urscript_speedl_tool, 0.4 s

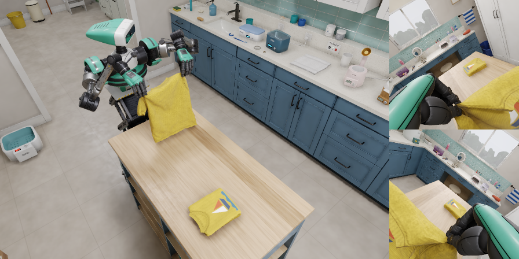R -306 810 1130, 22 97 -6, 72 -20 -66, 0, tips 15 45 124, 22 53 126, 4 48 126, -13 47 122, -28 49 109. L -102 798 1284, -4 96 -28, -45 23 86, 0, tips 15 -42 125, 21 -55 127, 4 -49 126, -13 -47 122, -27 -49 109. Base. Camera 1200, -3 69 72, 100 5 0

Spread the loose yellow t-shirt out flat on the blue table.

speedl(in_tool([-0.064, 0.039, -0.115, 0.00, 0.05, 0.00]), a=5) # right
rq_move(255) # right
set_thumb([0.000, 0.000, 0.000]) # right
set_index([0.000, 0.000, 0.000]) # right
set_middle([0.000, 0.000, 0.000]) # right
set_ring([0.000, 0.000, 0.000]) # right
set_little([0.000, 0.000, 0.000]) # right
speedl(in_tool([0.079, -0.055, -0.080, -0.06, -0.04, 0.00]), a=5) # left
rq_move(255) # left
set_thumb([0.000, 0.000, 0.000]) # left
set_index([0.000, 0.000, 0.000]) # left
set_middle([0.000, 0.000, 0.000]) # left
set_ring([0.000, 0.000, 0.000]) # left
set_little([0.000, 0.000, 0.000]) # left
set_base([0.000, 0.000, 0.000])
